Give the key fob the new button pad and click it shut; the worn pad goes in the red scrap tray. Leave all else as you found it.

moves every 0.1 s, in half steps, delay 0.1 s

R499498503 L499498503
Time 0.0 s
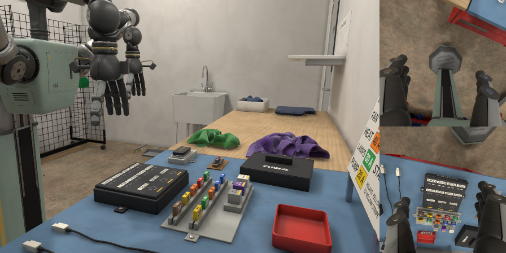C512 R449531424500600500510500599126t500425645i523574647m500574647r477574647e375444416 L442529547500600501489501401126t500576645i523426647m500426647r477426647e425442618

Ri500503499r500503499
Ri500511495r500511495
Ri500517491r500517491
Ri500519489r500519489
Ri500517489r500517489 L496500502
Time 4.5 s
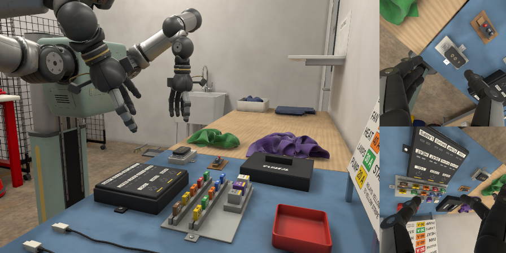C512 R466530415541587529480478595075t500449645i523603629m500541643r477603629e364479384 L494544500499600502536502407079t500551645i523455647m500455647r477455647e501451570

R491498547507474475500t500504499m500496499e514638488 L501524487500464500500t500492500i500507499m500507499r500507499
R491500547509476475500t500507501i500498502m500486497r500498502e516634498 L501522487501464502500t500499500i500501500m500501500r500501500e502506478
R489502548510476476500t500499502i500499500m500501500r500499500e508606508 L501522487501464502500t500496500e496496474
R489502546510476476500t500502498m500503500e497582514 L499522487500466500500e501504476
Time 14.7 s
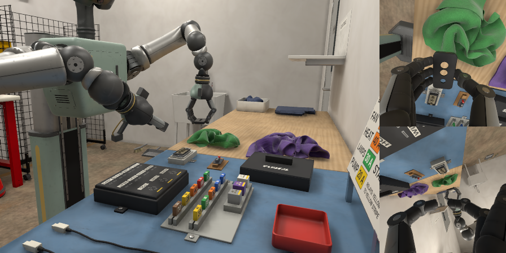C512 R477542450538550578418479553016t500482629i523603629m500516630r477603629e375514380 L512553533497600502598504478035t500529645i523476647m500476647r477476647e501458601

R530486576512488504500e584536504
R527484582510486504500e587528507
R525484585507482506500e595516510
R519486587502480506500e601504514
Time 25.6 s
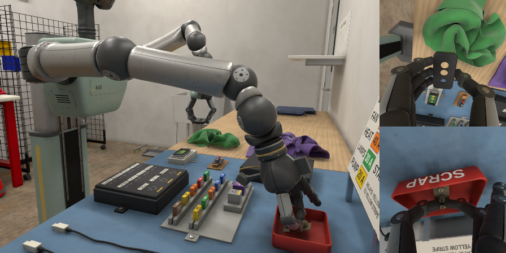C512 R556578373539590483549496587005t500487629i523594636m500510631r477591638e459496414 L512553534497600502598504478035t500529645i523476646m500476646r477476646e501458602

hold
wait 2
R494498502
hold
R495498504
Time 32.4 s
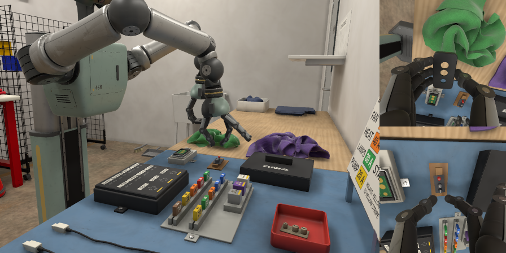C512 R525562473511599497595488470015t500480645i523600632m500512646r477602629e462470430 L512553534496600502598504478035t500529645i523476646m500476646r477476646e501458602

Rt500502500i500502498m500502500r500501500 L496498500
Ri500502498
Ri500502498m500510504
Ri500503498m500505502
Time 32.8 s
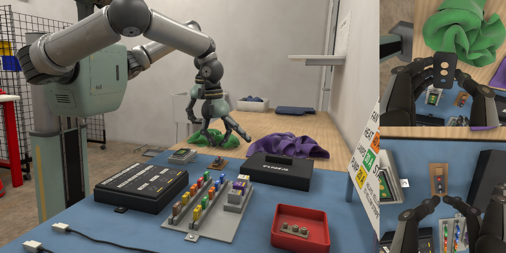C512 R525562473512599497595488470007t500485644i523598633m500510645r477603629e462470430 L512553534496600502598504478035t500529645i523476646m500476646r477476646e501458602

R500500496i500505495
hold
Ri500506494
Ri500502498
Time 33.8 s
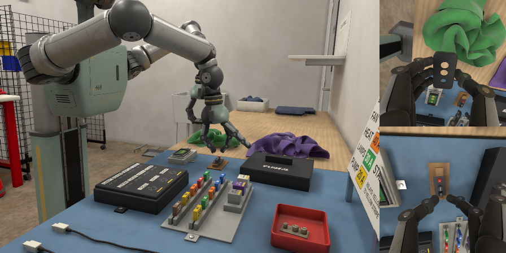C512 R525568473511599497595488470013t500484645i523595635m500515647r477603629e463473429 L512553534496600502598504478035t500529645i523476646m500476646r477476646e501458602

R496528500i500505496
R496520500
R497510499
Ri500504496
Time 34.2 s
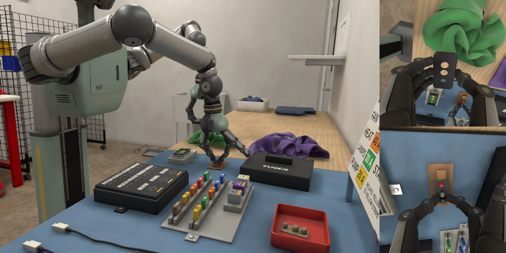C512 R525574473511599497595488470013t500484645i523598633m500515647r477603629e464476430 L512553534496600502598504478035t500529645i523476646m500476646r477476646e501458602

R497498499i500504497
hold
Ri500504496
Ri500502498
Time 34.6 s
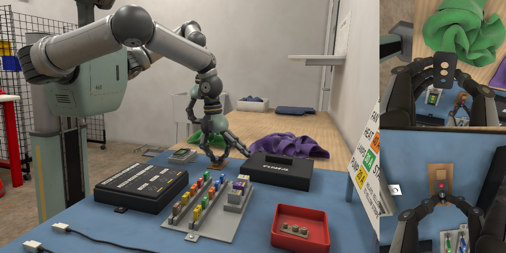C512 R525574473512599497595488470013t500484645i523601630m500515647r477603629e464477430 L512553534496600502598504478035t500529645i523476646m500476646r477476646e501458602

Rt500502500m500497500
Rt500504500m500495500
Rm500495500
Rt500504500m500495500
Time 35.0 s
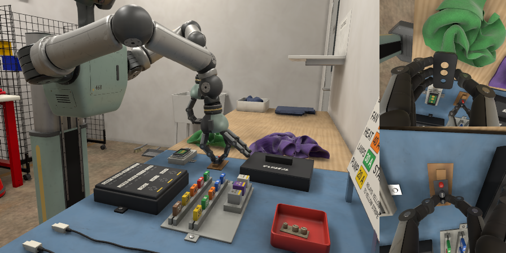C512 R525574473512599497595488470008t500486645i523603629m500512647r477603629e464477430 L512553534496600502598504478035t500529645i523476646m500476646r477476646e501458602

Rt500502500m500497500
Rt500502499i500498502m500495498r500499501
R497494499i500494505m500495497r500496503
R497482499t500504498m500493497r500495504
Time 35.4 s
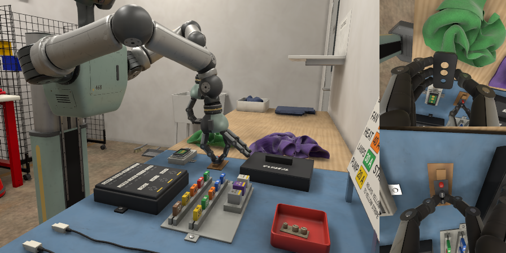C512 R525574473512599497595488470006t500486645i523602629m500510647r477603629e464476430 L512553534496600502598504478035t500529645i523476646m500476646r477476646e501458602

R496468502500498500500i500494505m500495498r500495504
R494456502500494500500t500505499i500494505r500494505
R492458501500486500500i500494504r500494505
R488472503500474500500i500497502
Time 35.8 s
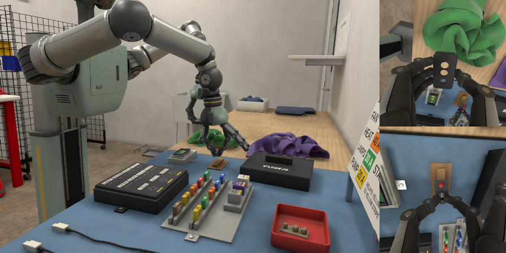C512 R524567473512599497596488474004t500487645i523595635m500509646r477596635e463473429 L512553534496600502598504478035t500529645i523476646m500476646r477476646e501458602

R487484505500466500500r500499501
R485488506500464500500i500499501r500501499
R485490506500464500500e492484497
R485490506500462500500r500502499
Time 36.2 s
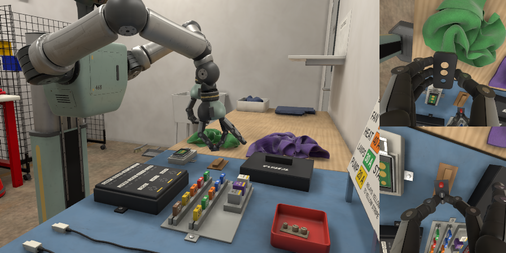C512 R522563474512599500599488499004t500487645i523592637m500509646r477594637e461470427 L512553534496600502598504478035t500529645i523476646m500476646r477476646e501458602

R485490506500464500500
R485490506501464502500
R487490505501464502500
R485490506500464500500i500501499r500499500
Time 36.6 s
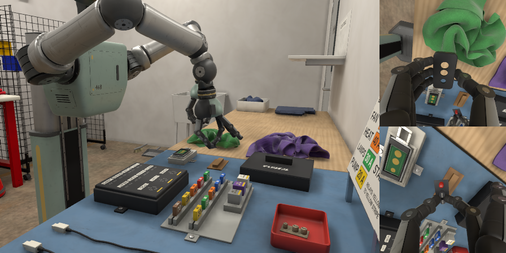C512 R519561476511599503596488526004t500487645i523591638m500509646r477595635e459467426 L512553534496600502598504478035t500529645i523476646m500476646r477476646e501458602

R485490506500464500500
R485490506500464500500r500498502
R485490506500464500500i500499500r500497502e492484501
R485490506500464500500
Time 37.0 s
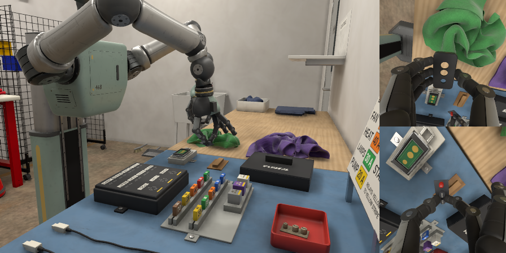C512 R516560478510599506585488552004t500487645i523592638m500509646r477595636e457465425 L512553534496600502598504478035t500529645i523476646m500476646r477476646e501458602

R485490506500464500500r500501499
R485490506500464500500
R485490506500464500500
R486490508501464502500
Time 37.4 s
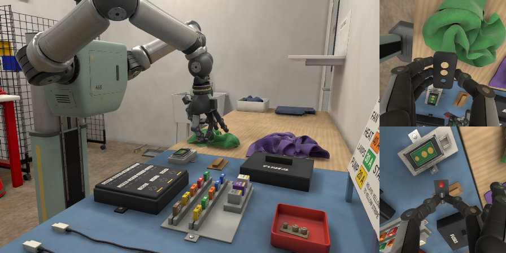C512 R514558479508599509567488573004t500487645i523590638m500509646r477591639e455462425 L512553534496600502598504478035t500529645i523476646m500476646r477476646e501458602

R488490507501464502500
R486490508500462500500
R485490506500464500500e494484507
R485492506500464500500
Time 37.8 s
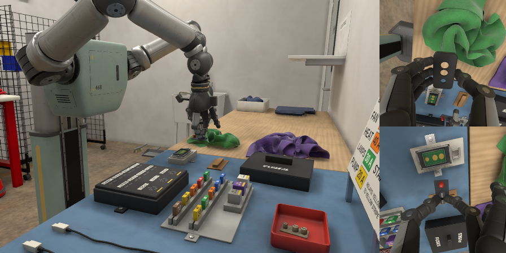C512 R511556481505599511544488589004t500487645i523590638m500509646r477592638e454460425 L512553534496600502598504478035t500529645i523476646m500476646r477476646e501458602

R485494506500464500500
R485496506500464500500
R487498505500464500500
R487500505500464500500
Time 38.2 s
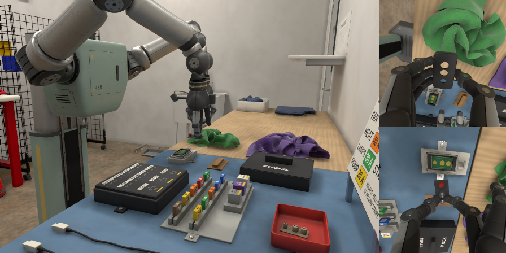C512 R508555483502599512518488598004t500487645i523590638m500509646r477592638e453457427 L512553534496600502598504478035t500529645i523476646m500476646r477476646e501458602

R486500508500464500500
R486500508500464500500
R485500506500464500500e499488513
R485498506500464500500
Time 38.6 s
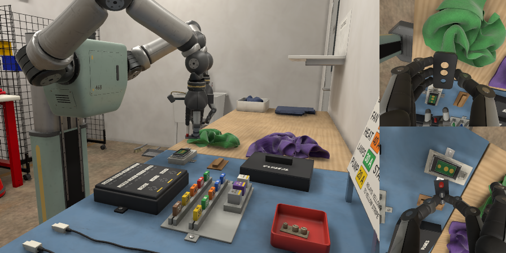C512 R506555484499599512491488599004t500487645i523590638m500509646r477592638e453455428 L512553534496600502598504478035t500529645i523476646m500476646r477476646e501458602

R486498508500464500500
R485500506501464502500
R485500506501464502500
R488498507500464500500
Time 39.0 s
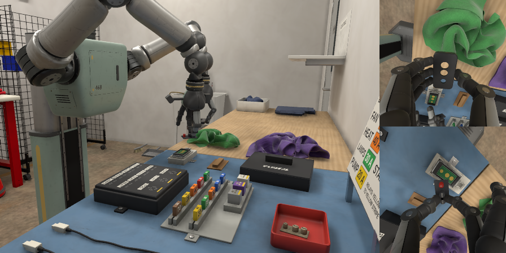C512 R503555486495599511464488592004t500487645i523590638m500509646r477592638e453453431 L512553534496600502598504478035t500529645i523476646m500476646r477476646e501458602

R486498508500464500500
R485500506500464500500
R485500506500464500500
R485500506500464500500e500486522
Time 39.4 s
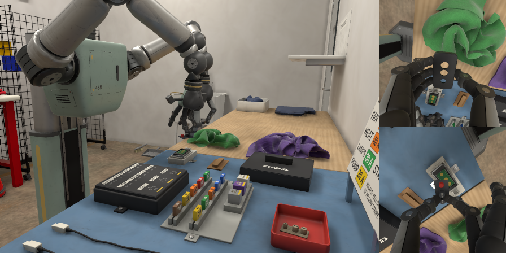C512 R501556487492599510440488579004t500487645i523590638m500509646r477592638e453451434 L512553534496600502598504478035t500529645i523476646m500476646r477476646e501458602

R486498508500464500500
R486498508500464500500
R485500506500464500500
R485500506500464500500
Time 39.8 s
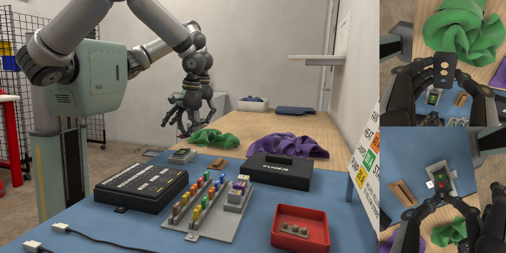C512 R498556489490599507420488559004t500487645i523590638m500509646r477592638e453448438 L512553534496600502598504478035t500529645i523476646m500476646r477476646e501458602

R487500505500466500500
R489498505500472500500
R491498504500482500500
R494498500500492500500
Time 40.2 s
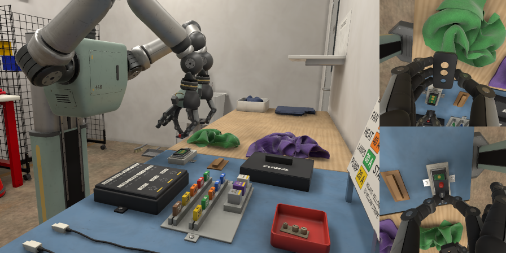C512 R496556490489599504409488539004t500487645i523590638m500509646r477592638e452446441 L512553534496600502598504478035t500529645i523476646m500476646r477476646e501458602

hold
hold
R496524502497500493500
R496548502494498485500e513514510
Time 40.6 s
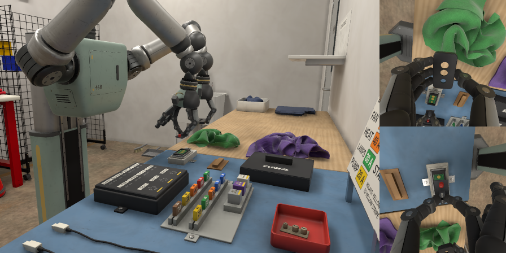C512 R496556490489599504408489537004t500487645i523590638m500509646r477592638e452446442 L512553534496600502598504478035t500529645i523476646m500476646r477476646e501458602

R494552500494498485500e515514511
R496542500495498489500
R498532501499500492500
R497522499
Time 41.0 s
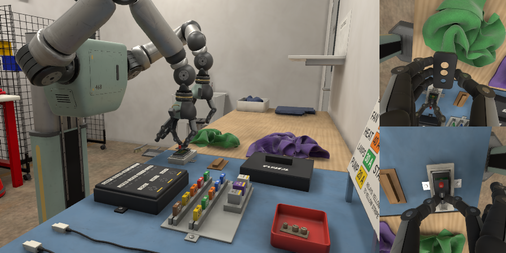C512 R495567491498600500407498536004t500487645i523590638m500509646r477592638e455449444 L512553534496600502598504478035t500529645i523476646m500476646r477476646e501458602

R497516497500500500500
R497512499
hold
hold
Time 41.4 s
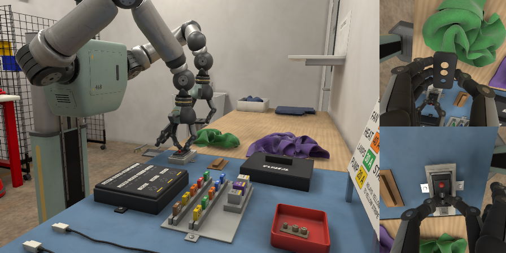C512 R495570491499600500407499537004t500488645i523590638m500510647r477592638e457451444 L512553534496600502598504478035t500529645i523476646m500476646r477476646e501458602

hold
Rt500502499m500498499r500502499 L497498497
Rt500499500m500499500r500501500 L496498495
Rm500501500 L495498493
L495498493
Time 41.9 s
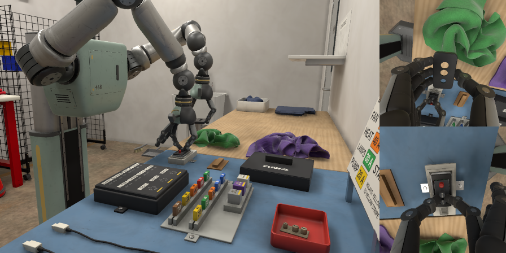C512 R495570491499600500407499537005t500488645i523590638m500510647r477593637e457451444 L512553533496600502598504478035t500529645i523476646m500476646r477476646e501458601

Rt500498500m500501500 L494498492
Rm500502500 L493498488
Rt500494500i500501500m500506500 L491498484
R497498499t500489500i500506496m500511500r500506495 L490498482
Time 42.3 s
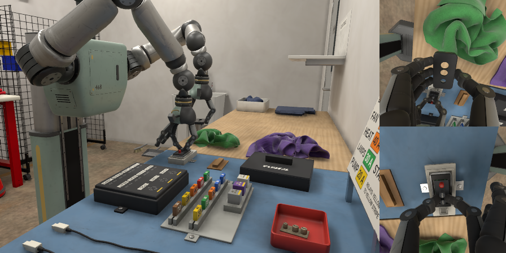C512 R495570491499600500407499536007t500487644i523590638m500511646r477592638e457451444 L511553531496600502598504479035t500529645i523476646m500476646r477476646e501458600

R497486499t500484500i500508494m500516500r500508493 L488500477
R498472494t500479500i500509493m500520500 L486500471
R493460483t500483500r500508494 L481498460
R484454468t500490500i500505496m500509500r500505496 L477498451
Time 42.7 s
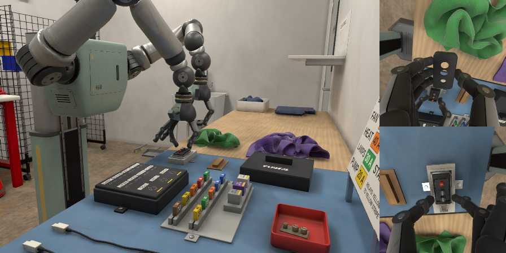C512 R495567490499600500407499537039t500472644i523599632m500528646r477594636e456450443 L509554526497600502598504479035t500529645i523476646m500476646r477476646e503458595

R473460440m500503501r500503497e455470454 L471504436500506500500e508496436
R463470416t500499501r500504497e446472438 L467510421498512501500e508496421
R458476403500502500500r500507494e444490417 L464514413501516502500
R458480405e446510407 L462516414501516502500
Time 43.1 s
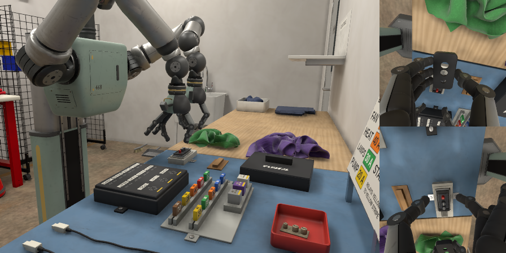C512 R489559476499600500407499537051t500465645i523602629m500533647r477597634e446443433 L503555511496600502596504473035t500529645i523476646m500476646r477476646e504457582

R461482406r500504496e445522404 L464516418498514501500
R462482409500500500500r500502498e442528407 L468514429497512499500
R466484423e447528425 L476516447499508498500
R472488442r500501499e460526445 L480518463500504500500
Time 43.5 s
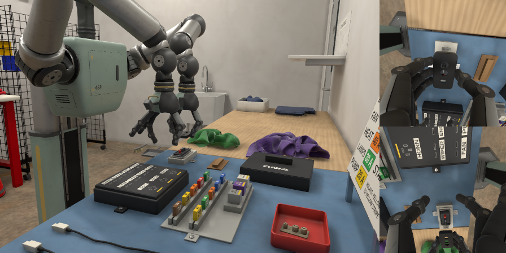C512 R481555455500600501407499537051t500465645i523602629m500533647r477602629e433447412 L496559494496600502593504463035t500529645i523476646m500476646r477476646e504458563

R485492469e480518472 L488516477
L492512486
L496508495
R500498504
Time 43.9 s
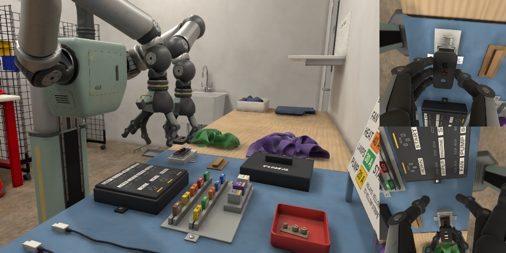C512 R478554449500600501407499537051t500465645i523602629m500533647r477603629e426451404 L494562489496600503592505462035t500529645i523476646m500476646r477476646e504460555

hold
hold
hold
hold
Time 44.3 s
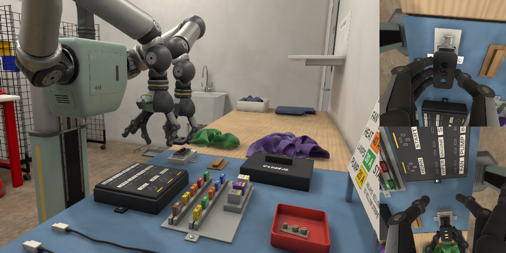C512 R478554449500600500407500537051t500465645i523602629m500533647r477603629e426450405 L493563489496600503592505462035t500529645i523476646m500476646r477476646e504461555

R500498504 L501498502
L502498504
R500498504
hold
